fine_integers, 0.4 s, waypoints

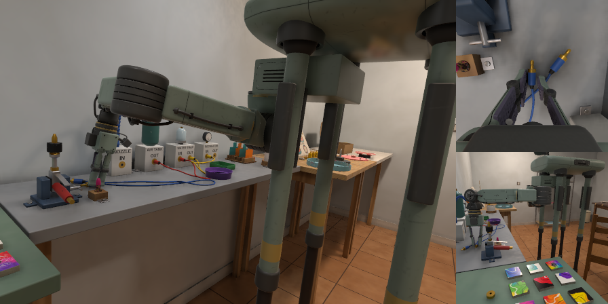R 655 269 24, 2 18 -98, 100 -10 0, 21. Base. Camera -146 640 259, 61 -78 -14, -77 -63 9
65455,26886,2351,-22316,-20219,-2106,2075,0,0,0

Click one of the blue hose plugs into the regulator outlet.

65426,26604,2351,-22321,-20227,-2078,0,-12,3,-1
